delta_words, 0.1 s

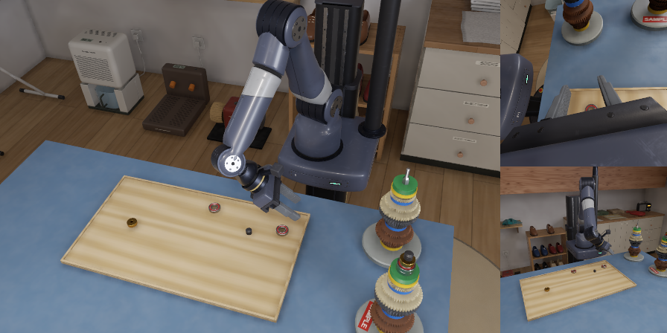R 60 901 812, 70 71 -7, -9 -1 -100, 50. Base. Camera 1017, -4 68 73, 100 6 0

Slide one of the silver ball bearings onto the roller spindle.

R left 36 down 34 away 7 tipaway 0 B500500500
